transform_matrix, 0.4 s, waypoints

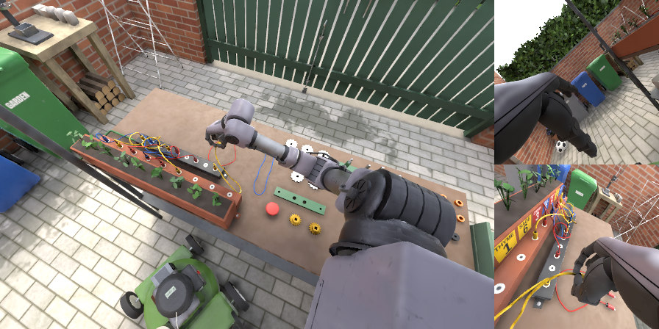R 498 -401 150, -5 16 -99, 98 -16 -7, 0, tips 14 40 108, 21 54 110, 5 45 63, -12 42 56, -28 40 51. L 416 322 138, 55 1 -83, -82 16 -54, 96, tips 15 12 123, 26 -105 124, 5 -106 125, -16 -106 122, -40 -102 103. Base. Head -63 60. Camera 190 -59 782, 23 -44 -87, -89 -45 0
right matrix: 0.167 0.985 -0.047 0.498 0.974 -0.158 0.162 -0.401 0.152 -0.073 -0.986 0.150; gripper: 0.000; thumb: 0.014 0.040 0.108; index: 0.021 0.054 0.110; middle: 0.005 0.045 0.063; ring: -0.012 0.042 0.056; little: -0.028 0.040 0.051
left matrix: -0.130 -0.824 0.552 0.416 -0.986 0.164 0.012 0.322 -0.100 -0.543 -0.834 0.138; gripper: 0.096; thumb: 0.015 0.012 0.123; index: 0.026 -0.105 0.124; middle: 0.005 -0.106 0.125; ring: -0.016 -0.106 0.122; little: -0.040 -0.102 0.103
base: 0.000 0.000 0.000
head: -1.099 1.051

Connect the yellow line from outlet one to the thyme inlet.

right matrix: 0.225 0.971 -0.079 0.527 0.768 -0.127 0.628 -0.305 0.600 -0.202 -0.774 0.163; thumb: 0.016 0.044 0.106; index: 0.020 0.049 0.107; middle: 0.005 0.045 0.064; ring: -0.012 0.043 0.057; little: -0.027 0.039 0.051
left matrix: -0.131 -0.826 0.548 0.416 -0.987 0.159 0.005 0.322 -0.091 -0.540 -0.837 0.138
base: 0.001 0.000 0.000
head: -1.098 1.051
